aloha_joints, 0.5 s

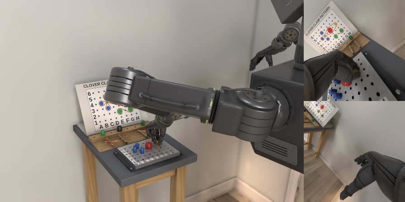R joints -61 78 87 125 85 -81 24, 387 -416 1033, 0 0 -100, 100 0 0, 81, tips 13 -10 103, 18 89 104, 3 90 105, -11 90 102, -24 88 86. L joints 100 34 -123 115 43 -56 93, 506 84 816, 0 0 -100, -99 17 0, 4, tips 13 -32 105, 20 -48 105, 5 -49 105, -8 -35 48, -18 -35 43. Torso joints 644. Base. Camera -249 802 1378, 69 -63 -35, -67 -74 1
[1.743, 0.586, -2.150, 2.003, 0.746, -0.972, 1.627, 0.05, 0.013, -0.032, 0.105, 0.020, -0.048, 0.105, 0.005, -0.049, 0.105, -0.008, -0.035, 0.048, -0.018, -0.035, 0.043, -1.060, 1.360, 1.522, 2.188, 1.489, -1.407, 0.413, 1.00, 0.013, -0.010, 0.103, 0.018, 0.089, 0.104, 0.003, 0.090, 0.105, -0.011, 0.090, 0.102, -0.024, 0.088, 0.086, 0.644, 0.000, 0.000, 0.000]

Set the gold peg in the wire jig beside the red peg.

[1.740, 0.585, -2.151, 2.001, 0.744, -0.971, 1.628, 0.11, 0.013, -0.029, 0.105, 0.020, -0.050, 0.105, 0.005, -0.052, 0.106, -0.008, -0.035, 0.048, -0.018, -0.035, 0.043, -1.060, 1.361, 1.522, 2.187, 1.489, -1.407, 0.413, 1.00, 0.013, -0.010, 0.103, 0.018, 0.089, 0.104, 0.003, 0.090, 0.105, -0.011, 0.090, 0.102, -0.024, 0.088, 0.086, 0.644, 0.000, 0.000, 0.000]
